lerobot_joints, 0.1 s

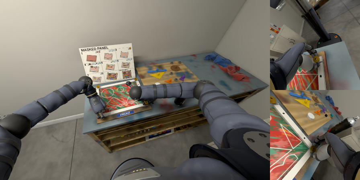R joints 62 37 -87 108 41 -113 140, 472 -212 920, 0 0 -100, 32 -95 0, 22, tips 16 28 125, 24 65 125, 6 64 125, -10 43 56, -22 42 51. L joints 67 23 -83 71 104 -97 -114, 474 109 919, 0 0 -100, 95 32 0, 22, tips 16 -28 124, 24 -64 125, 6 -65 125, -10 -43 56, -22 -41 51. Torso joints 790. Base. Head -17 49. Camera 125 -22 1498, 63 -19 -75, -29 -96 0
{"right_j1.pos": 61.5, "right_j2.pos": 36.7, "right_j3.pos": -87.3, "right_j4.pos": 108.3, "right_j5.pos": 40.9, "right_j6.pos": -112.9, "right_j7.pos": 140.3, "right_grip.pos": 23, "right_thumb_x.pos": 16.0, "right_thumb_y.pos": 27.7, "right_thumb_z.pos": 124.6, "right_index_x.pos": 23.8, "right_index_y.pos": 65.0, "right_index_z.pos": 124.9, "right_middle_x.pos": 6.1, "right_middle_y.pos": 64.3, "right_middle_z.pos": 125.3, "right_ring_x.pos": -10.1, "right_ring_y.pos": 43.2, "right_ring_z.pos": 55.7, "right_little_x.pos": -21.8, "right_little_y.pos": 41.7, "right_little_z.pos": 50.9, "left_j1.pos": 66.7, "left_j2.pos": 23.5, "left_j3.pos": -82.6, "left_j4.pos": 70.6, "left_j5.pos": 104.0, "left_j6.pos": -96.8, "left_j7.pos": -114.4, "left_grip.pos": 22, "left_thumb_x.pos": 15.5, "left_thumb_y.pos": -27.7, "left_thumb_z.pos": 124.3, "left_index_x.pos": 23.9, "left_index_y.pos": -63.7, "left_index_z.pos": 125.1, "left_middle_x.pos": 6.1, "left_middle_y.pos": -64.8, "left_middle_z.pos": 125.1, "left_ring_x.pos": -10.0, "left_ring_y.pos": -42.6, "left_ring_z.pos": 55.7, "left_little_x.pos": -21.7, "left_little_y.pos": -41.5, "left_little_z.pos": 50.8, "t1.pos": 789.9, "forward.pos": 0.0, "left.pos": 0.0, "turn_left.pos": 0.0, "pan.pos": -16.9, "tilt.pos": 49.0}

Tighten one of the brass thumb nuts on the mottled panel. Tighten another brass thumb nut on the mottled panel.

{"right_j1.pos": 61.8, "right_j2.pos": 37.2, "right_j3.pos": -88.0, "right_j4.pos": 109.0, "right_j5.pos": 40.1, "right_j6.pos": -111.8, "right_j7.pos": 138.6, "right_grip.pos": 29, "right_thumb_x.pos": 15.9, "right_thumb_y.pos": 24.8, "right_thumb_z.pos": 124.6, "right_index_x.pos": 23.8, "right_index_y.pos": 69.1, "right_index_z.pos": 124.9, "right_middle_x.pos": 6.1, "right_middle_y.pos": 68.9, "right_middle_z.pos": 125.3, "right_ring_x.pos": -10.4, "right_ring_y.pos": 42.7, "right_ring_z.pos": 55.8, "right_little_x.pos": -21.4, "right_little_y.pos": 41.7, "right_little_z.pos": 50.9, "left_j1.pos": 66.3, "left_j2.pos": 24.0, "left_j3.pos": -82.1, "left_j4.pos": 71.1, "left_j5.pos": 104.1, "left_j6.pos": -95.9, "left_j7.pos": -112.7, "left_grip.pos": 27, "left_thumb_x.pos": 15.5, "left_thumb_y.pos": -25.3, "left_thumb_z.pos": 124.3, "left_index_x.pos": 23.8, "left_index_y.pos": -67.2, "left_index_z.pos": 125.1, "left_middle_x.pos": 6.1, "left_middle_y.pos": -68.3, "left_middle_z.pos": 125.1, "left_ring_x.pos": -10.5, "left_ring_y.pos": -42.2, "left_ring_z.pos": 56.0, "left_little_x.pos": -21.2, "left_little_y.pos": -41.1, "left_little_z.pos": 51.2, "t1.pos": 789.9, "forward.pos": 0.0, "left.pos": 0.0, "turn_left.pos": 0.0, "pan.pos": -17.1, "tilt.pos": 49.0}
